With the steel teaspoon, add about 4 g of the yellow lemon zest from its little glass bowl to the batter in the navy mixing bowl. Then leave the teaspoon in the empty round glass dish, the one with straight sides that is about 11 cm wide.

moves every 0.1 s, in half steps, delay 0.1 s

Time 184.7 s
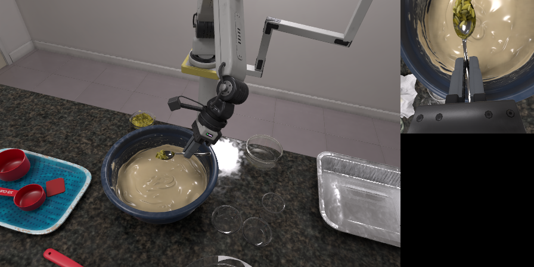C545 R499628360450583474483520597005

hold
R500506500500500493500
R498514501498500484500
R496522501499500474500
R494528499499500467500
R494532499499500464500
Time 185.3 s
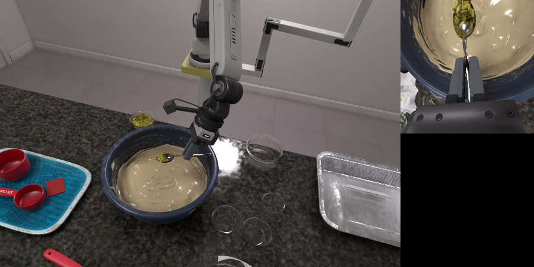C545 R498630360459587474486522596005

R496534501500500466500
R494534499500500468500
R494532499499500471500
R494528499498500472500
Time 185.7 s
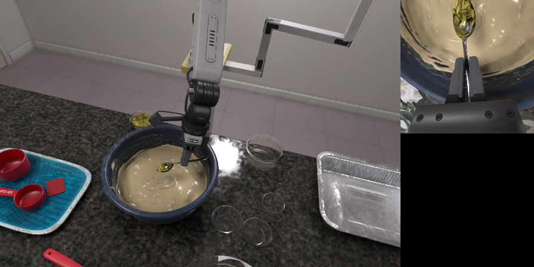C545 R497638359484595474492526596005

R497522500499500474500
R499514498499500474500
R502508496499500471500
R504504495499500471500
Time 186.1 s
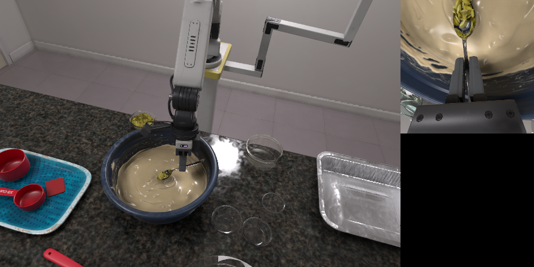C545 R497642359503596472498528596005

R505502494499500471500
R505498494498500472500
R503496493498500472500
R501494494498500472500
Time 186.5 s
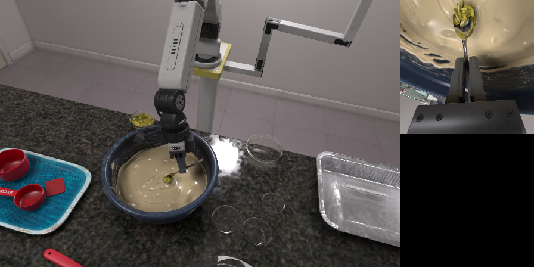C545 R498642358523593471503529596005

R501492494499500471500
R501490494499500471500
R501490494499500471500
R500488493499500471500
